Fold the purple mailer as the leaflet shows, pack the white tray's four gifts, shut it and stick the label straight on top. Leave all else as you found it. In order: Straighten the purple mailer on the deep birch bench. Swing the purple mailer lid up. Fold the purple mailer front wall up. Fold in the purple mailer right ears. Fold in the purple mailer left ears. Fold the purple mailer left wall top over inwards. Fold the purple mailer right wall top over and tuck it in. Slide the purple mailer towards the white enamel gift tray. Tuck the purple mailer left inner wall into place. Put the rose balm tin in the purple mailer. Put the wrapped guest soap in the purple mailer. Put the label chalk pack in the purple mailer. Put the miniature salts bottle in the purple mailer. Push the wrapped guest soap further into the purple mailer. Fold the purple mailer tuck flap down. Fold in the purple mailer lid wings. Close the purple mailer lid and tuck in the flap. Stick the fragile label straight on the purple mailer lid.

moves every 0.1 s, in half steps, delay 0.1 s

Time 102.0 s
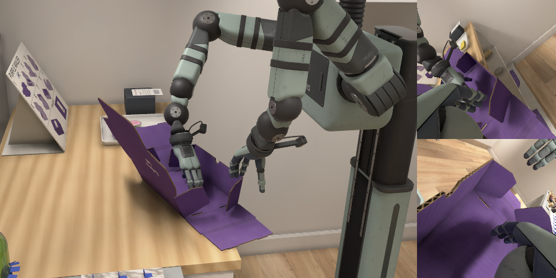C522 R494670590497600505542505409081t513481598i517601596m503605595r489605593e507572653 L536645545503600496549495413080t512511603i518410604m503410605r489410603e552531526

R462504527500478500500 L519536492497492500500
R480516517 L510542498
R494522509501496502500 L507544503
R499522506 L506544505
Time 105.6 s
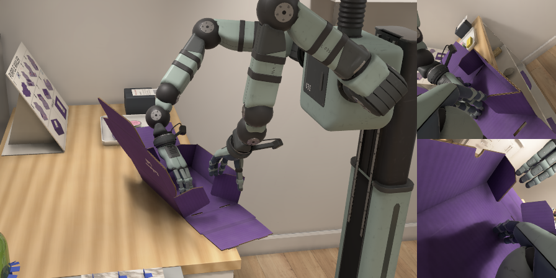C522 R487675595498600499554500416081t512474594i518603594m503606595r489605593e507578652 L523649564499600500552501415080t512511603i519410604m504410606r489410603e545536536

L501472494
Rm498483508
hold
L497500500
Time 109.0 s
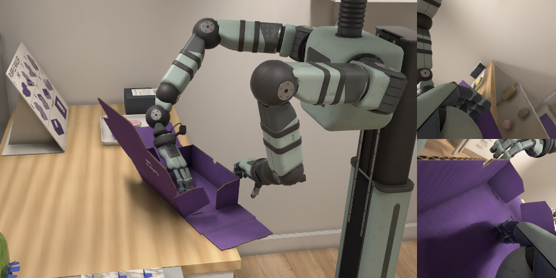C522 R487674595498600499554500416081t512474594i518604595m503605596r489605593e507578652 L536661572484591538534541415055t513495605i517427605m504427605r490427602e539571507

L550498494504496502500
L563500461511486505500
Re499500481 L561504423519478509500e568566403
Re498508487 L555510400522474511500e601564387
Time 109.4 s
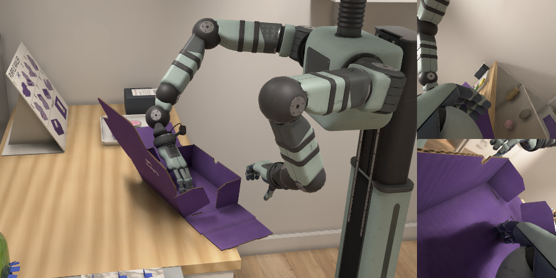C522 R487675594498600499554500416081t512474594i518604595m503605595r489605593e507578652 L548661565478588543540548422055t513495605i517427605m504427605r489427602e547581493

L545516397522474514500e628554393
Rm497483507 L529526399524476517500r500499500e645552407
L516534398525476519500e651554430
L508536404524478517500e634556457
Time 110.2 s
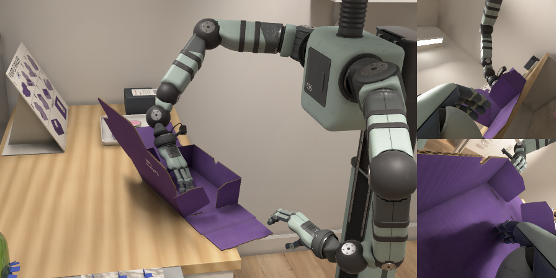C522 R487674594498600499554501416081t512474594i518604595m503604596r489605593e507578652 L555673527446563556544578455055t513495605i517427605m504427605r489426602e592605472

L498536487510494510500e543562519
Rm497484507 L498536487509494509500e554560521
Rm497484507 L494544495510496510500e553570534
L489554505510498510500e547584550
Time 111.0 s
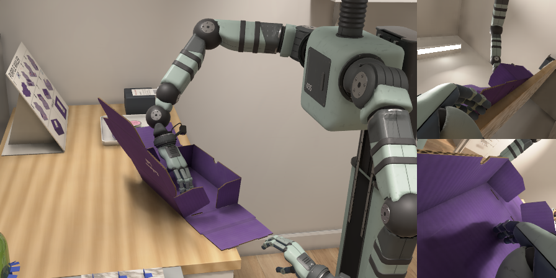C522 R487674594498600499554501416081t512474594i518604595m503605596r489605593e507578652 L549687530437550560536587466055t513495605i517427605m504427605r489426602e605629485

L481450521
L489428515500502500500
L485414513499506498500
Rm498485507 L472408515496508498500m499499500
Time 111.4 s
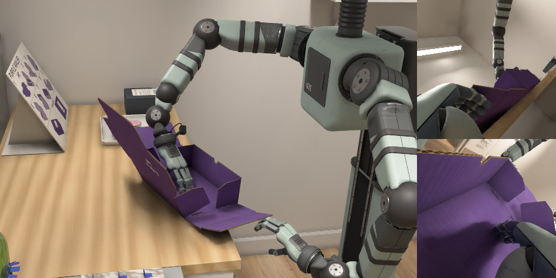C522 R487674594498600499554500416081t512474594i518604595m503605596r489605593e507578652 L546674534438550560536587465054t513495605i517427605m504428605r489426602e603616476

L461408520495512496500
L450412530497516495500
L443420538494518495500
L434432542493518493500e491466491
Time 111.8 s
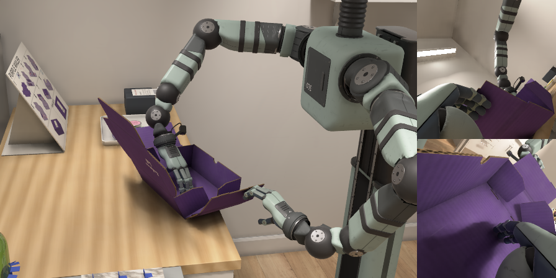C522 R487674594498600499554500416081t512474594i518604595m504605596r489605593e507578652 L536656540446554564535584459054t513495605i517427605m503428605r489426602e603600470

L425444543491520494500e476486497
L416456544491520494500m500498500
L422468538493516493500
L452484522495508496500m501500500
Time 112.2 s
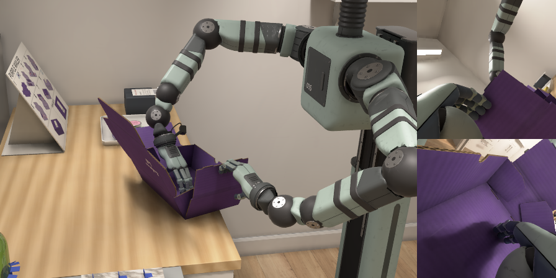C522 R487674594498600499554500416081t512474594i518604595m504605596r489605593e507578652 L520646549457560567533580449055t513495605i517428605m503426605r489426602e594599470

Li500498500
L500500500500500500500
Rm497484506
hold
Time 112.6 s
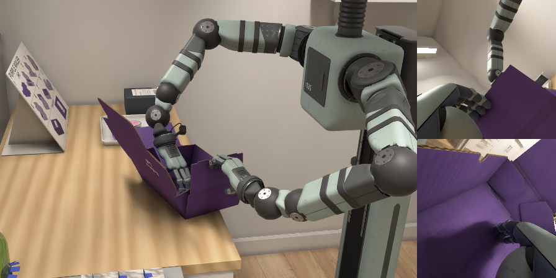C522 R487674594498600499554500416081t512474594i518604595m504605596r489605593e507578652 L518645549458561567532579448055t513495605i517428605m504426605r489426602e593599471

Rm497485506
hold
L499502506i501498500
hold
hold
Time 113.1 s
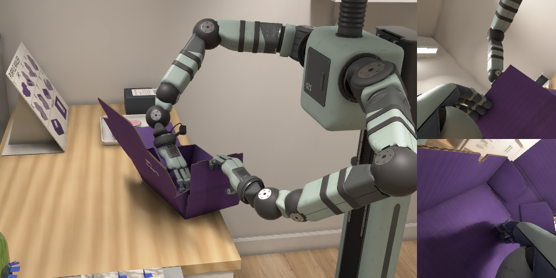C522 R487674594498600499554500416081t512474594i518604595m503604596r489605593e507578652 L518645549458561567532579448055t513495605i518427605m504426605r489426602e593599471

hold
L523508491503496500500i500499500
R500520507 L545516481504490502500
R500510507 L556520475505488504500
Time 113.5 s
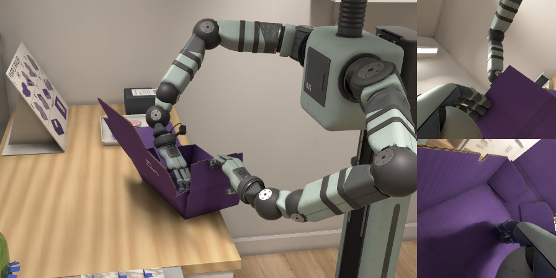C522 R487674594498600499554500416081t512474594i518604595m504605595r489605593e507578652 L521647548457560567533580450056t513495605i518426605m504426605r489426602e597599470

R500496507 L556524475505488504500
R499484508m497486506 L554528476505488504500
R497478507 L549528480505490504500i499500500
R501482504m499497501 L534518489502494503500i500501500
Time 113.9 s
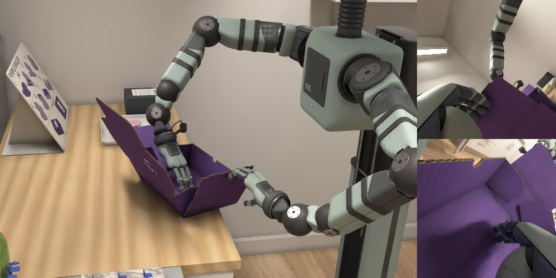C522 R487672595497600504553505415081t512474594i518604595m500592602r489605593e507574652 L534653542448556565535583457056t513495605i518426605m504427605r489426602e604599470

Rm501510496 Li500501500
Rm502513494
Rm502510495
Rm502505497
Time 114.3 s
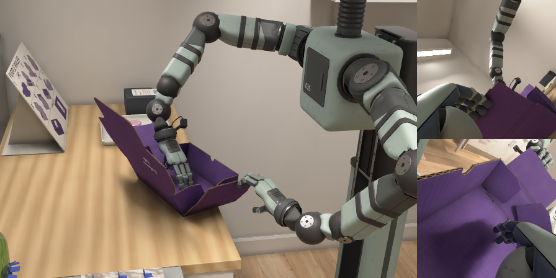C522 R487670595496600505553506415081t512474594i518604595m502601597r489605593e507573652 L535653541447555565535583457055t513495605i518427605m504427605r489426602e604599470

L501498502
R503500505 Lm499500500
R505502507
Rm500501500
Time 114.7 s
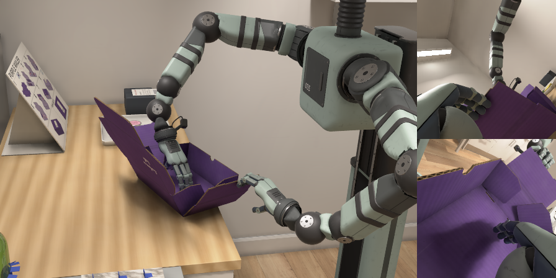C522 R487671596496600505553506415081t512474594i518604595m503604596r489605593e507573652 L535653541447555565535583457055t513495605i518427605m503427605r489426602e604599470

R502502503
hold
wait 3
R502498503 L503498500
hold
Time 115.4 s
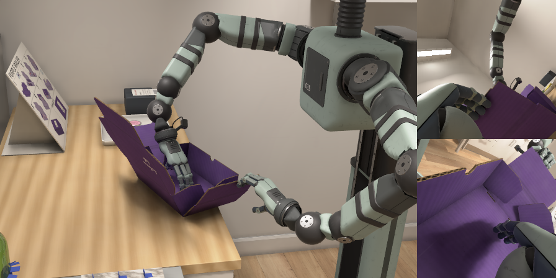C522 R487671596496600505553506415081t512474594i518604595m503605596r489605593e507573652 L535653541447555565535583457055t513495605i518427605m503427605r489426602e604599470

R501500504
hold
hold
hold
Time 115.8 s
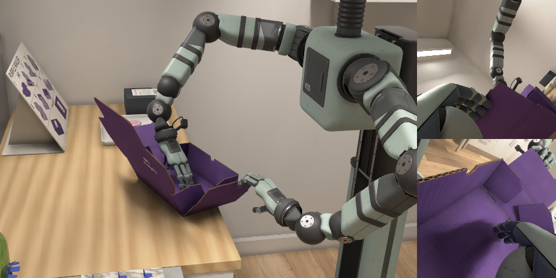C522 R487671596496600505553506415081t512474594i518604595m503605596r489605593e507573653 L536653541447555565535583457055t513495605i518427605m503427605r489426602e604599470

R507460495t500502501i500497502m500497502r500496503 Lm501500500
R510420490t500505504i500493505m500493505r500493505
R511402488t500509506i500490507m500490507r500490507 L504498502
R507408493t500509506i500489507m500489507r500489506
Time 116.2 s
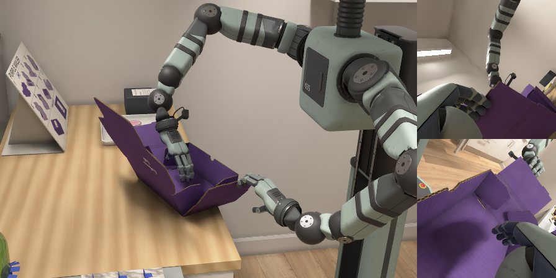C522 R489658594496600505553506415081t512479597i517598599m503599600r489599597e509564655 L536653541447555565535583457055t513495605i518427605m504427605r489426602e605599470

R488424511498494497500t500507504i500489506m500489505r500488505
R466444531494488495500t500506503i500489504m500489503r500489503
R444472552491484491500t500505502i500488502m500488501r500489501
R432490563489480491500t500506503i500490501m500489501r500490500
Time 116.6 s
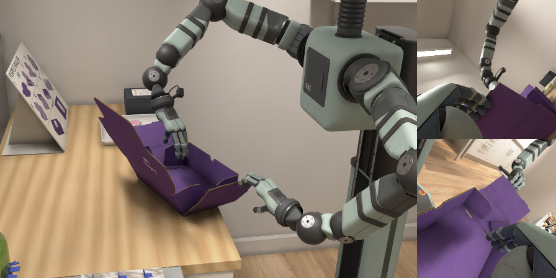C522 R482646599499600501559501419081t512487602i517584605m503585605r489585602e511559657 L536653541447555565535583457055t513495605i518427605m504427605r489426602e605599470

R430500567489478491500t500507503i500491500m500489500r500490500 Lm499500500
R435500563490480492500t500509502i500495500m500490500r500494500
R463498541495488496500t500510501i500495500m500495500r500495500
R489498515t500509500i500495500m500496500r500495500
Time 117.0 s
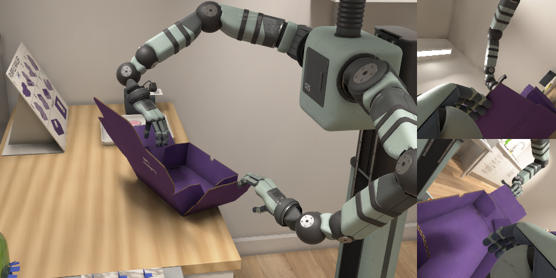C522 R469646611505600495569493428064t512497605i517575605m503573605r489575602e508567654 L535653541447555565535583457055t513495605i518427605m503427605r489426602e605599470

Rt500509500
Rt500501500i500499500m500499500
Rt500508501i500494500m500496500
Rt500500499i500499500m500499500
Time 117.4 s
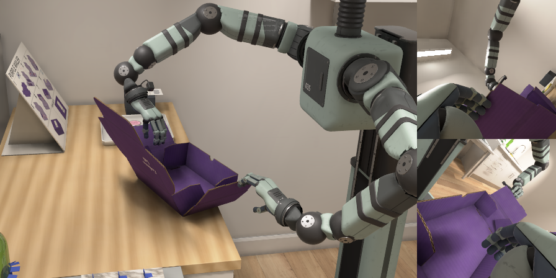C522 R469645611505600495569493428054t512504605i517571605m503571605r490571602e508567654 L536653541447555565535583457055t513495605i518427605m503427605r489426602e605599470

Rt500503500
Rt500501499 Lm501500500
R499510506500498500500t500504500i500497500m500497500r500496500
R490528510500496500500t500504500i500495500m500495500r500495500
R484542512500496500500t500505500m500495500r500495500
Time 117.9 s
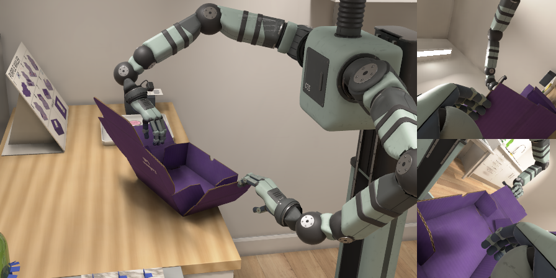C522 R469647612505600495570493429048t512508604i517569605m503569605r490569602e508570653 L536653541447555565535583457055t513495605i518427605m504427605r489426602e605599470

R485548510500496500500t500505500i500495500m500495500r500495500
R491548509t500504500i500495500m500495500r500495500
R499550506t500504500i500495500m500495500r500495500 Lm499500500
R503538500t500504500i500495500m500495500r500495500
